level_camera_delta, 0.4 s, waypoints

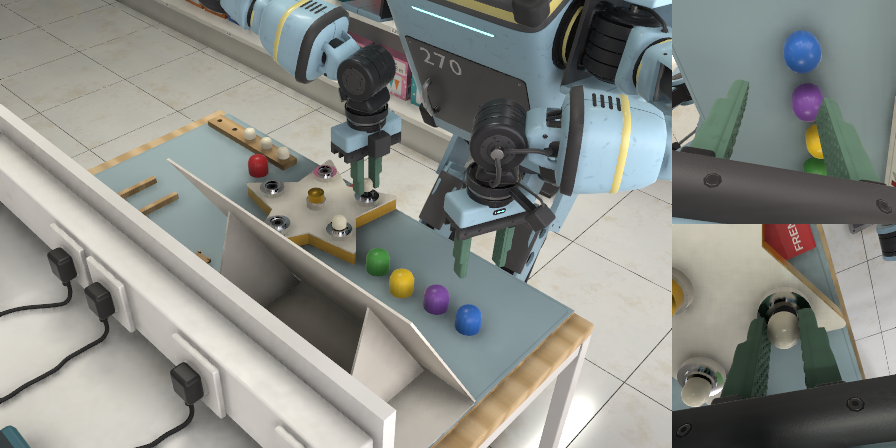R 44 736 1031, 1 100 0, 82 -1 58, 22. L 195 691 775, 0 100 0, -93 -1 -38, 51. Base. Camera 809, -1 62 78, 100 1 0

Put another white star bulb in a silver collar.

R500505500500512500496 L500500500500499500500 B500500500
